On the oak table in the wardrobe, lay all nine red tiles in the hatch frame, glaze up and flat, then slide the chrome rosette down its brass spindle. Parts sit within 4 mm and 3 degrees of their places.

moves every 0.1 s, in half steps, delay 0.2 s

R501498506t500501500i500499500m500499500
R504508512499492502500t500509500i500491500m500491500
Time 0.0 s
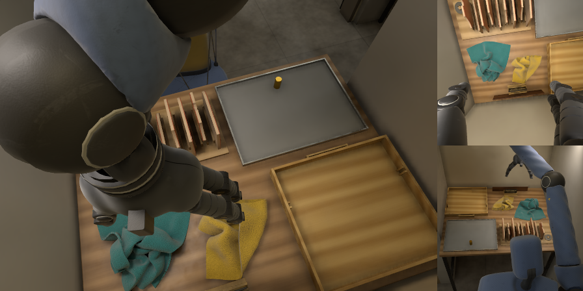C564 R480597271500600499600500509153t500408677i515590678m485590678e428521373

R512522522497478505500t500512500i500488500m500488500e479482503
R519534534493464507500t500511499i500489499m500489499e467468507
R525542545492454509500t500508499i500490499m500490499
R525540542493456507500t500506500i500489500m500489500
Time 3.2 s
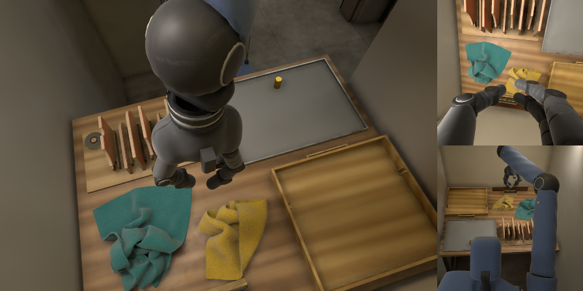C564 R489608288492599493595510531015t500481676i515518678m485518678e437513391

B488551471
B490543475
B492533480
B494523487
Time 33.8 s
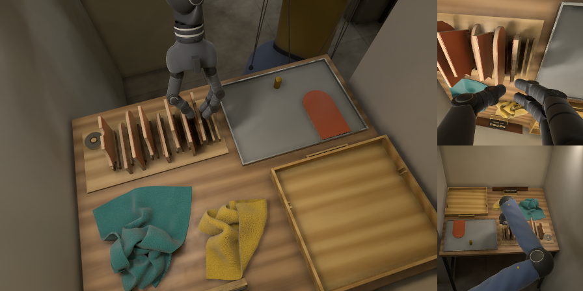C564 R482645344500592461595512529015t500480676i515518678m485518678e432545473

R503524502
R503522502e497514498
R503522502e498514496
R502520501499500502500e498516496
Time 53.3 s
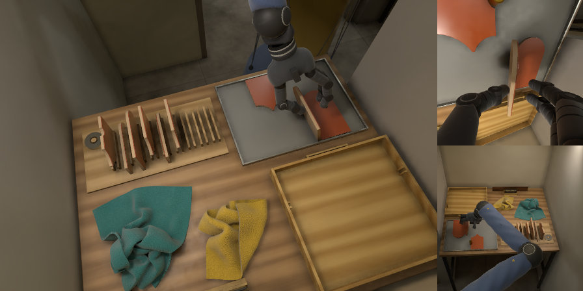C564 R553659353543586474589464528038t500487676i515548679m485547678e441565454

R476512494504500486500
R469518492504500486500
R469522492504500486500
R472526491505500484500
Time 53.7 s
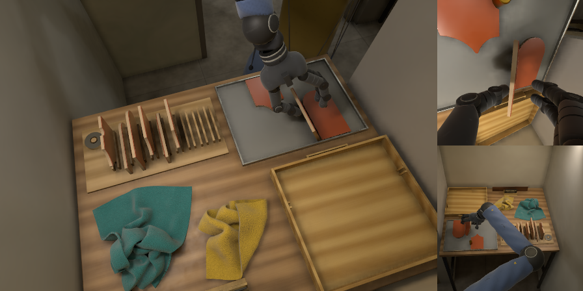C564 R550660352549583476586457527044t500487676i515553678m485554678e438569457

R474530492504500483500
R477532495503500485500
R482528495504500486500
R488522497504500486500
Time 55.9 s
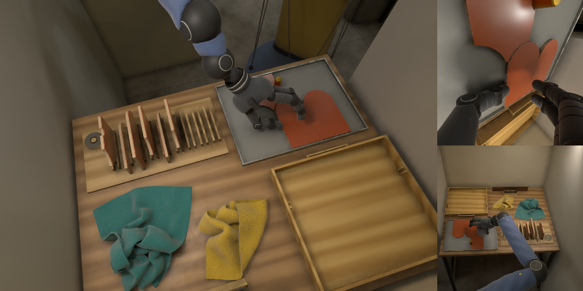C564 R539672349566573481575439524044t500488676i515553678m485554678e430586463

R520432520496510524500t500498500i500488500m500488500e511424498
R527452525498512529500i500488500m500488500
R531482525498514532500i500488500m500488500
R530498524500514533500i500488500m500488500
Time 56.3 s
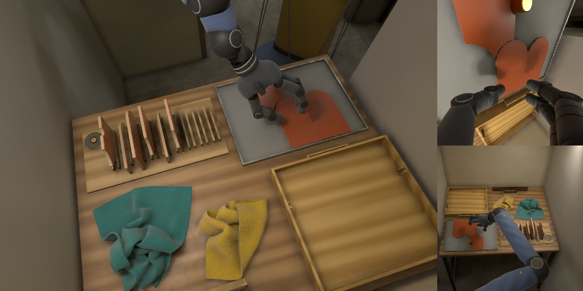C564 R540660351556579476582447521039t500479677i515540678m485541678e431575463

R529496526497514534500i500488500m500487500
R527496527497514534500t500502499i500499499m500499499
R529496529497514534500t500508497i500496498m500496498
R530496527499514535500t500501500i500499500m500498500e583434449
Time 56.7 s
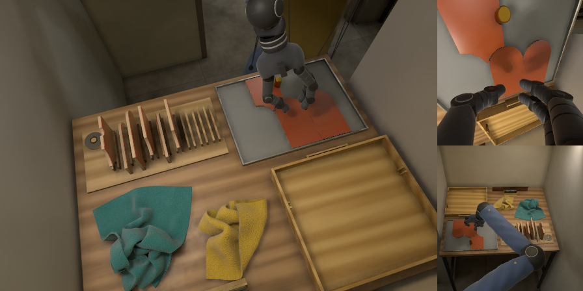C564 R546658357533589470594469512024t500479677i515525678m485526678e439561457

R529498526499516535500t500505498i500493499m500493499e594434447
R530502524497514534500t500509496i500489497m500489497e599444447
R528508523498514532500t500496501i500499501m500499501e604456446
R522522521499512528500i500501502m500501502
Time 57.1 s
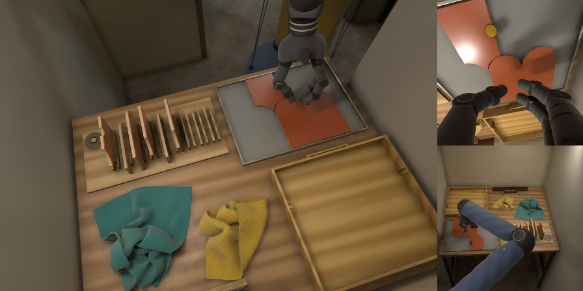C564 R550658363507594465600493501016t500483676i515522677m485522677e456547447

R520532518497510522500i500503502m500503502
R514530512499506516500e567492467
R512520508501504510500e554484480
Re530488491
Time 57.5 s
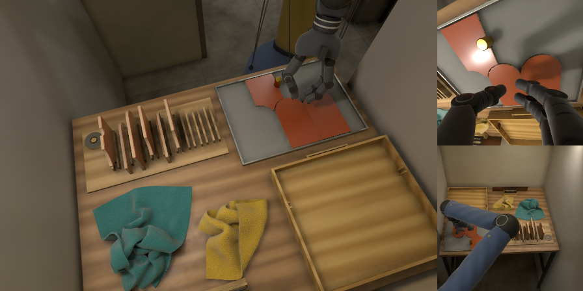C564 R554663367486592463599512493017t500480676i515519678m485519678e475541437

R503500502
hold
hold
hold
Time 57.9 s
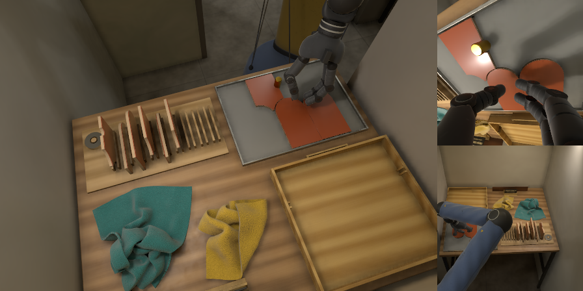C564 R555665368481591464598517491017t500480676i515519678m485519678e483538435

R503508502499500502500
R502516504
R501516503
R502510501502502501500
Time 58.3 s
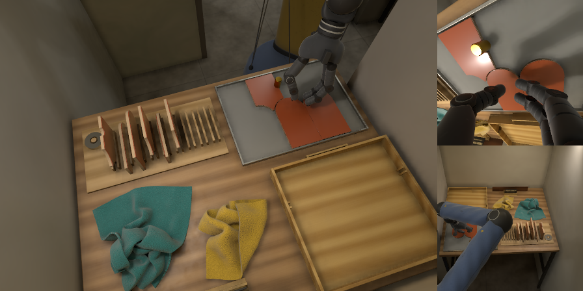C564 R555666368481591464598517491017t500480676i515519678m485519678e483538434

R502506501
hold
R498498499
R495498497
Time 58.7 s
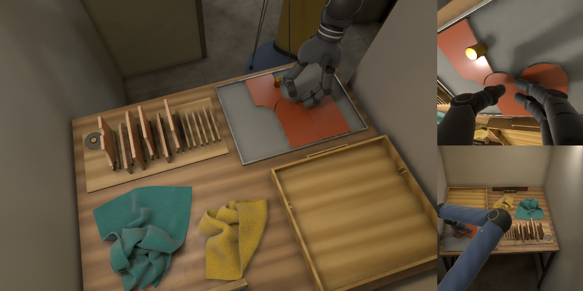C564 R555669368480591465598518490017t500480676i515518678m485519678e484540433

R493498496i500501501
R495498497
hold
hold
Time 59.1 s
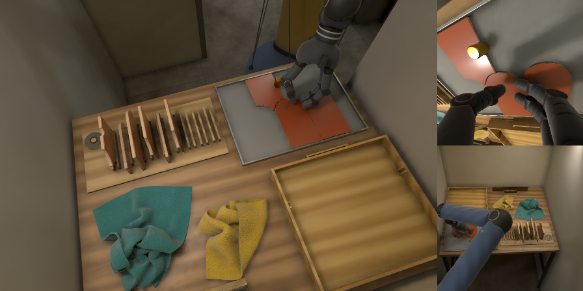C564 R554669367480591465598518490017t500480676i515519678m485519678e483541434

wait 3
R506492502t500502499i500498499m500498499
R508482503t500505499i500496499m500496499
R502464501t500507498i500493498m500494499
R491448499499498502500t500507497i500494498m500494498
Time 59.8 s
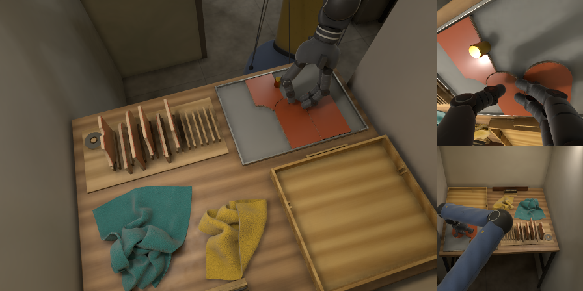C564 R554669367480591465598517490017t500480676i515519678m485519678e482540434

R474428495500496500500t500497501i500502501m500502501e470458535
R458414492501494498500e454452549
R439416487501494498500
R425432482500492500500
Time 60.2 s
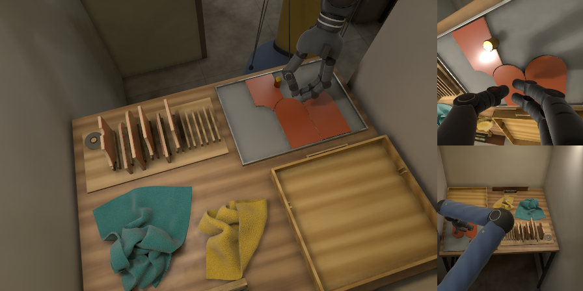C564 R551658367480591464598518492005t500486674i515514677m485514676e480534438

R413454479500490500500
R404472478501488498500
R400486478501488498500e421512556
R400492478498488499500e429514554
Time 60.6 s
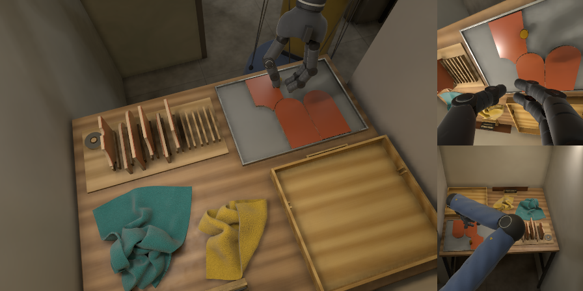C564 R535644363483591463599517498014t500481676i515518678m485517678e465527451

R400494478498488499500e431520551
R400496478500488500500e434522550
R400496478500488500500e441524547
R400496478499488497500e443526547
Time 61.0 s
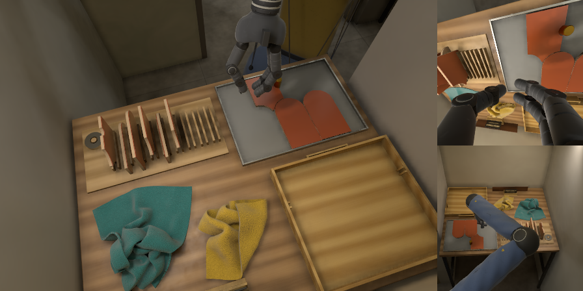C564 R513642358488592462598516507014t500481676i515518678m485517678e449530463

R400496478499488497500e449522545
R399500479498488499500
R403502477498488499500
R406508479500490500500
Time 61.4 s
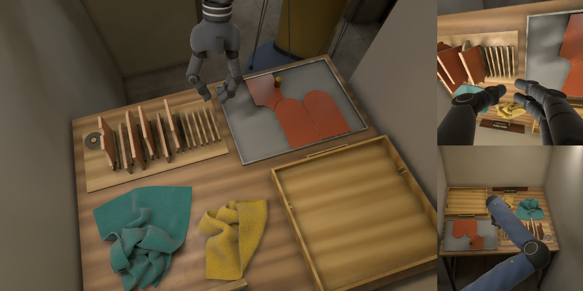C564 R490641353493592462598514517014t500481676i515518678m485517678e438534473

R420510484497490501500
R439512487497492501500e480520516
R458508492
R477504495500498500500
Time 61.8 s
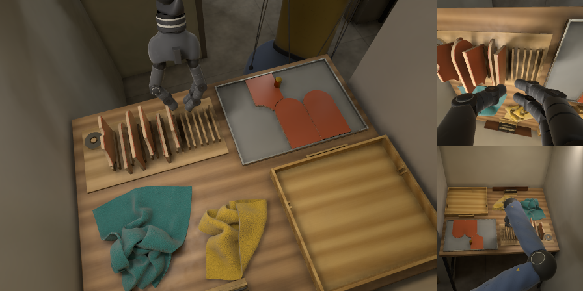C564 R469643348497592461596513525014t500481676i515518678m485517678e430539480

R492500497
R500498500
R502496501499500502500
hold
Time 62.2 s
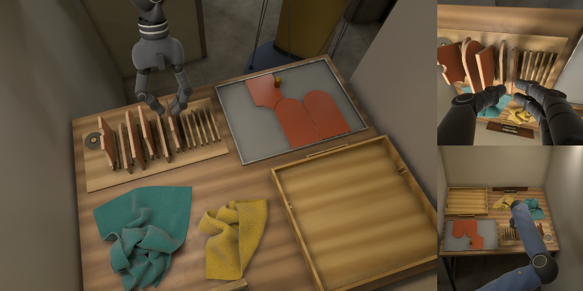C564 R463645347499592461595513527014t500481676i515518678m485517678e428541481

hold
R504498501
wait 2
R502510501
R502524501500498500500
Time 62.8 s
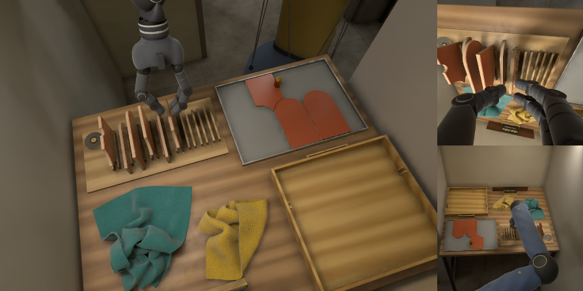C564 R463645347498592460595514527014t500481676i515518678m485517678e428541481

R503530499
R503526499
R503524502
R503522502
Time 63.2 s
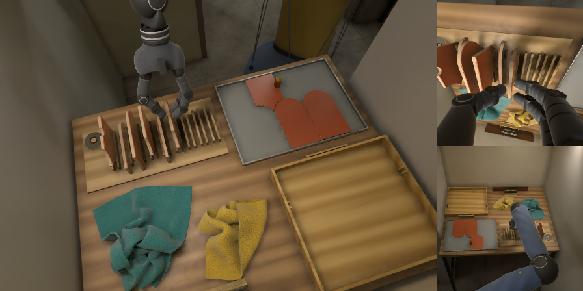C564 R463650347499592461595513528014t500481676i515518678m485517678e428543480

R503518502
R502512501
R502506501
hold
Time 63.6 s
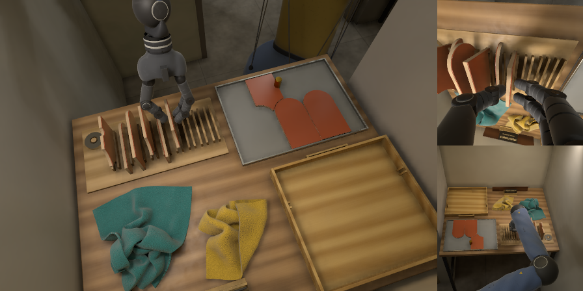C564 R463655347499592461595513528014t500481676i515518678m485517678e427547479

hold
hold
Rt500504500i500495500m500495500
hold
Rt500504500i500494500m500495500
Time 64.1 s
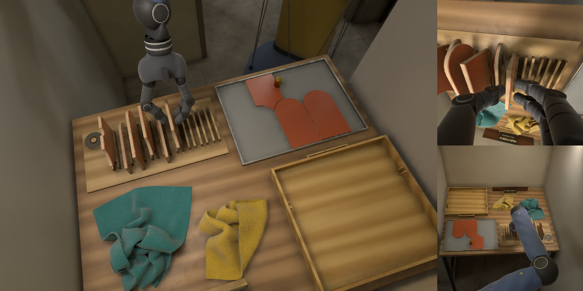C564 R463656347499592460595513528014t500481676i515518678m485517678e427547479

Rt500499500i500499500m500495500
Rt500499500m500495500
Rt500505498i500496498m500497498
Rt500513495i500490496m500494496
